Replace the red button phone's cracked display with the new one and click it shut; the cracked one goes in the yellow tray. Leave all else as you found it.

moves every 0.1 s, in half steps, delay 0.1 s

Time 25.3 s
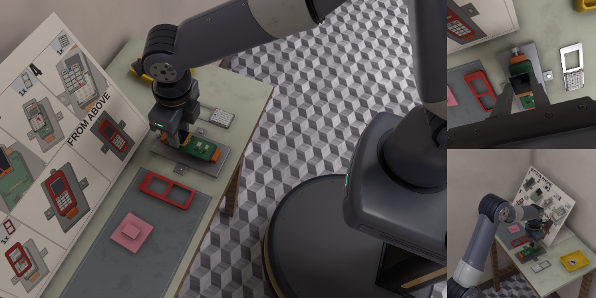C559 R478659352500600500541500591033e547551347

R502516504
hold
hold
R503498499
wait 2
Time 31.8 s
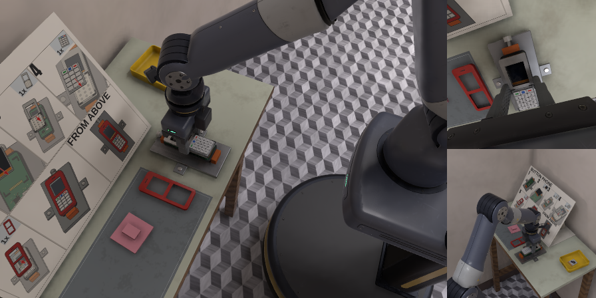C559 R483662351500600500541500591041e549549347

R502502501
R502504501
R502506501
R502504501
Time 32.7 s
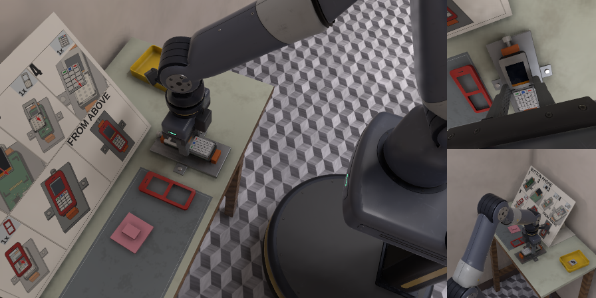C559 R483663351499600500541500591041e548550347

R504520501
R502520501
hold
R502512501
R502506501
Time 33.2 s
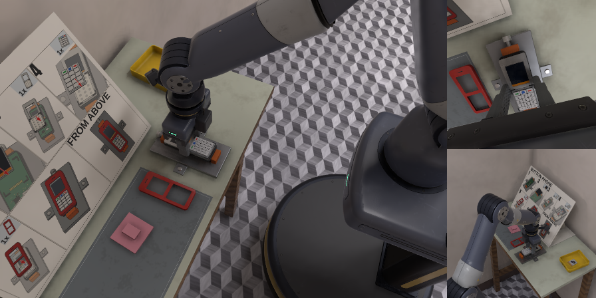C559 R484664351499600500541500591042e548550347

R502500501
R502498501
R502496501
hold
hold
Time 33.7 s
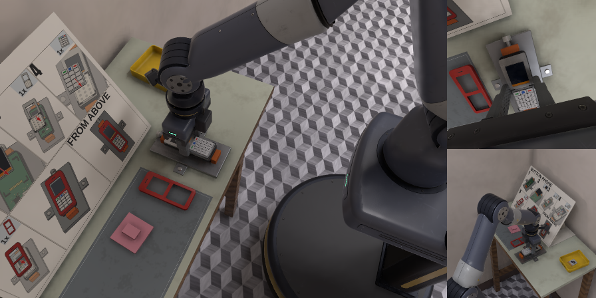C559 R484664351499600500541500591041e548550347

R502496501500500500511
hold
hold
hold
hold
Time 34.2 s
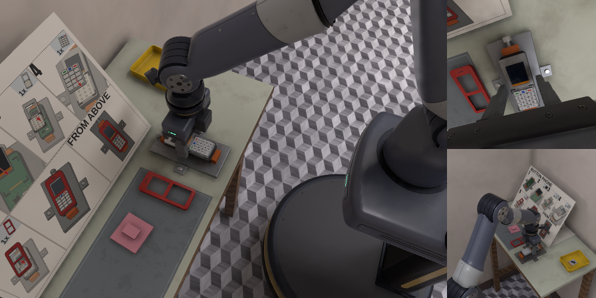C559 R483663351499600500541500591052e548550347

hold
R502490501
R501480498500498500506
R495470487
R487468469
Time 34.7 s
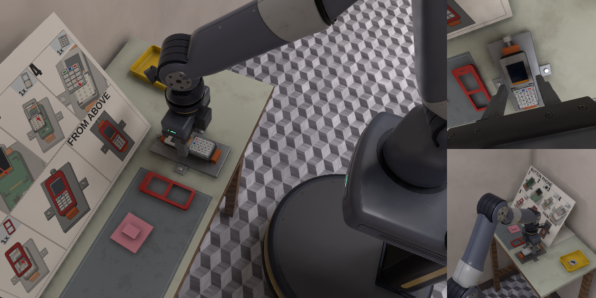C559 R483661351500600500541500591054e549549346

R477484445
R467504427
R462518421
R466522426
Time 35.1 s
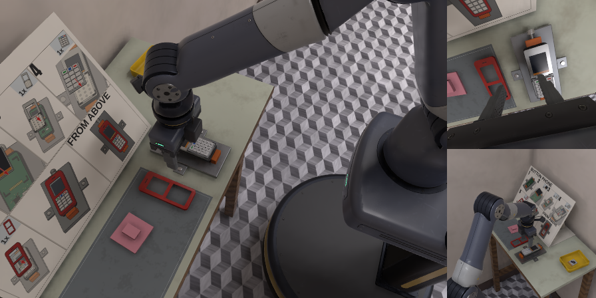C559 R478658339500600500540500591058e547550341

R477526445
R487528469
R496522488
R501514496
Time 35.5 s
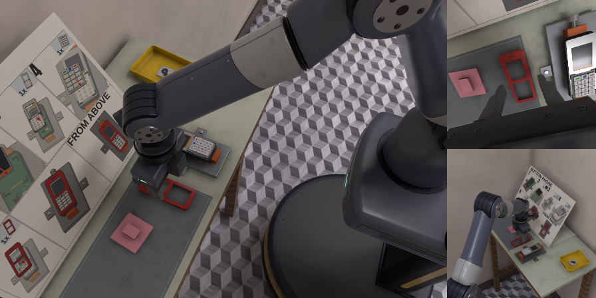C559 R472664327500600500541500591058e541556335

R502506501
R502502501
hold
hold
R502506501499500502500
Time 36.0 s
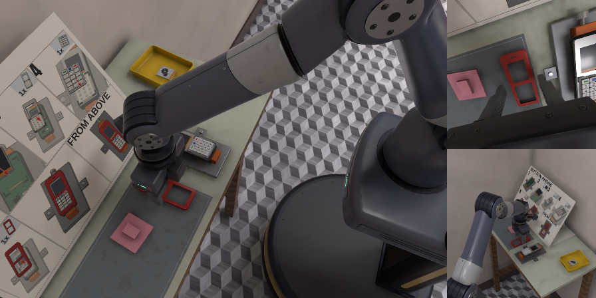C559 R472666326500600500541500591058e540557335

R501514503
R502518504
R503514502
R503510499
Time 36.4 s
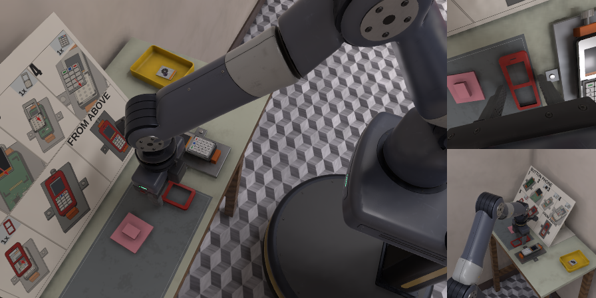C559 R472669327499600500541501591058e539558335

R502508501
R502504501
hold
R502498501500502500478
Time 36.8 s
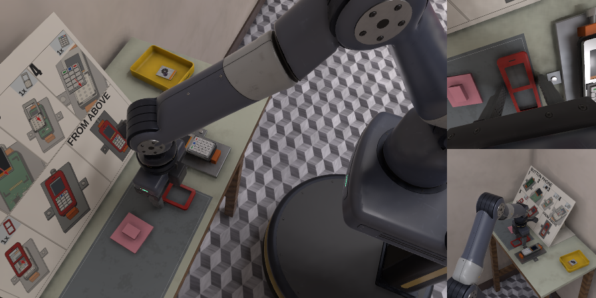C559 R472671327499600500541501591058e538559335

hold
hold
hold
hold
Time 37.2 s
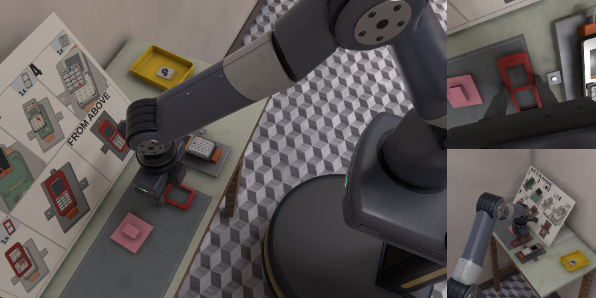C559 R472671327499600500541501591047e538559335

hold
R503488499
R503476502
R507458512
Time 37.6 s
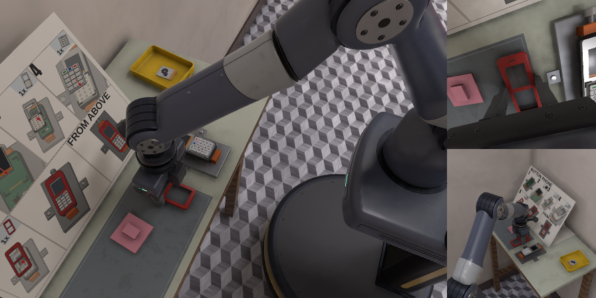C559 R472670326499600500541501591047e538559335

R512446525
R527448552
R539462577
R543476590501500498500
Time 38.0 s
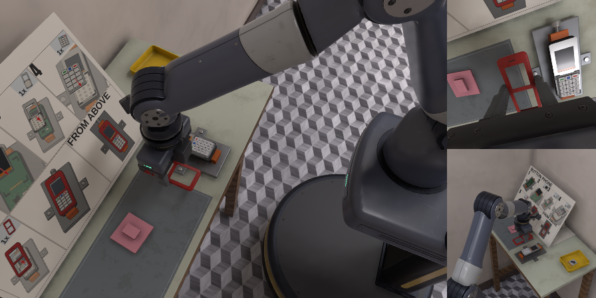C559 R476660335499600499541501591047e544553338

R540488583
R529504561
R516518533
R508520513
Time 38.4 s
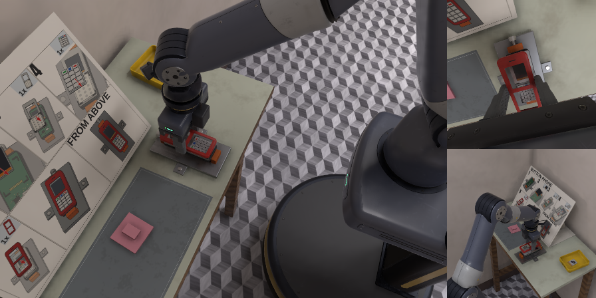C559 R483659350500600500541500591047e550548346

R505512503
R502506501
hold
hold
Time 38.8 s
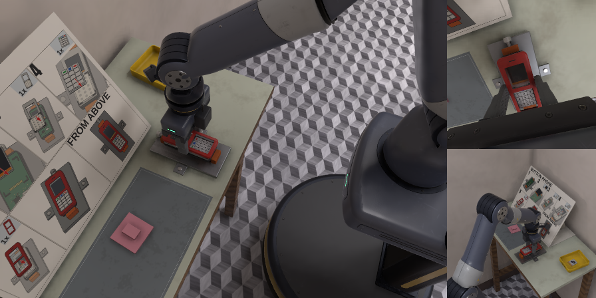C559 R483662351500600500541500591047e549549347

hold
R501502498
R501508498
R503508499
R503506499
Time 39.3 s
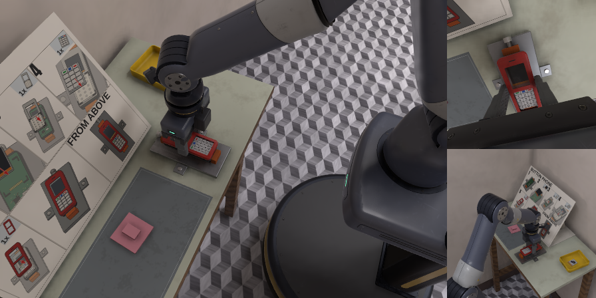C559 R483663351500600500541500591047e548550346

hold
hold
hold
R502508501
R503516502
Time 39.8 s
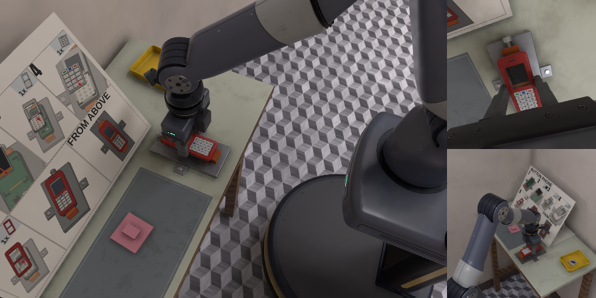C559 R483664351500600500541500591047e548550346

R503520502
R503526502
hold
hold
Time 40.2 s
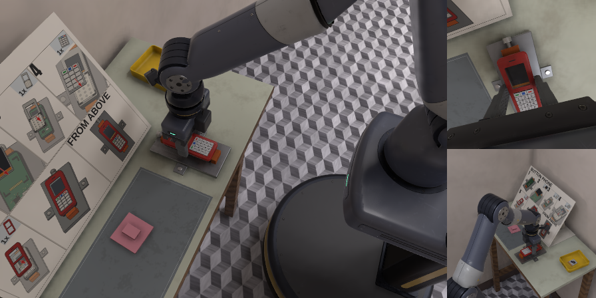C559 R483664351499600500541500591047e547550347

R504516501
R504506501
R504500501
R504496501
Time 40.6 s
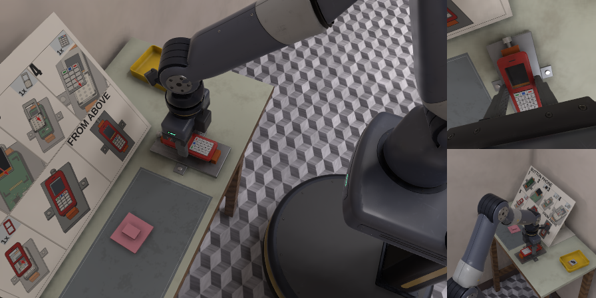C559 R483664351499600500541500591047e548550347

R504494501
hold
hold
R503494502501500498512
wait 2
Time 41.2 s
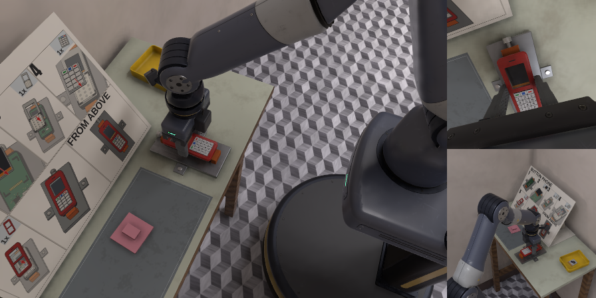C559 R483664351499600500541500591049e548550347

hold
R503494499
R503482499
R503464499499500502500
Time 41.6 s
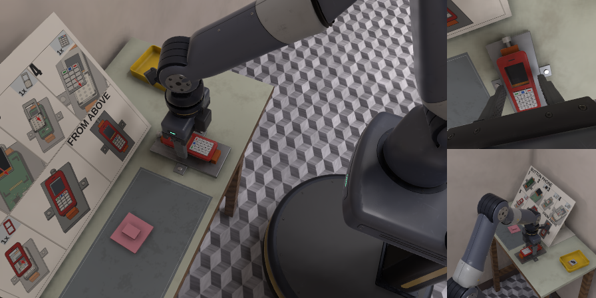C559 R483663351500600501541500591059e548550347

R506444499
R512428496
R523420491
R527426489
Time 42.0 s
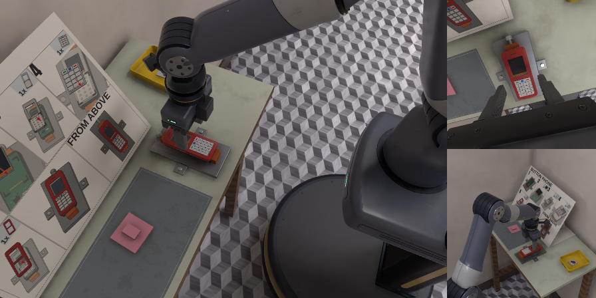C559 R484654351499600500541500591059e555545346

R523442491
R515466496
R508484498
hold
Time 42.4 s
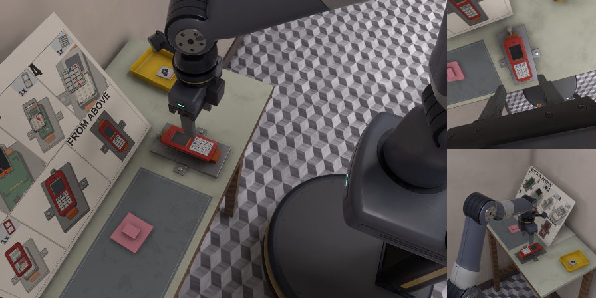C559 R489639348499600500541500591059e564540345

hold
hold
hold
hold
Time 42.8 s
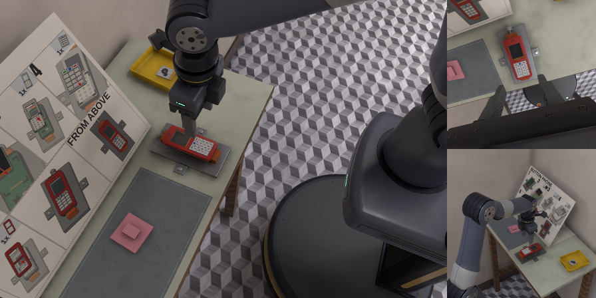C559 R489639348499600500541500591059e564540345

hold
hold
hold
hold
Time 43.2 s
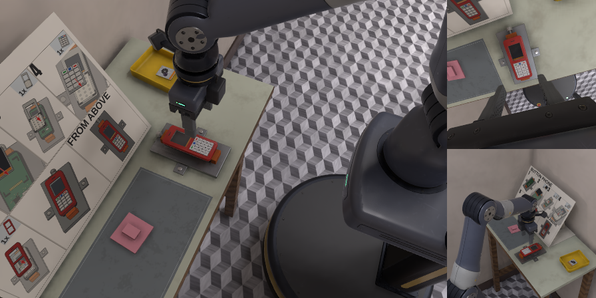C559 R489639348499600500541500591059e564540345

done
